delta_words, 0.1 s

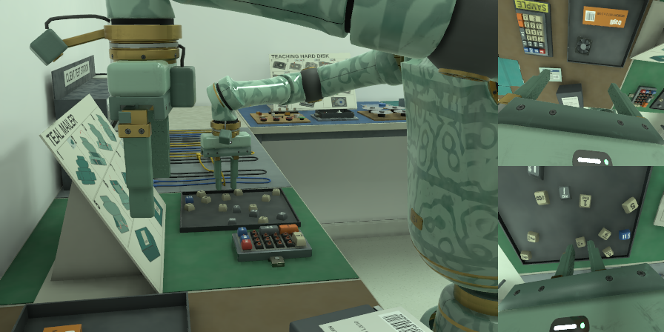R -56 366 1146, -1 100 0, -97 -1 -26, 25. L -96 152 479, 0 100 0, -3 0 100, 110. Base. Camera 408, 0 27 96, 100 0 0

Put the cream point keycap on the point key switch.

R down 7 near 1 ccw 1
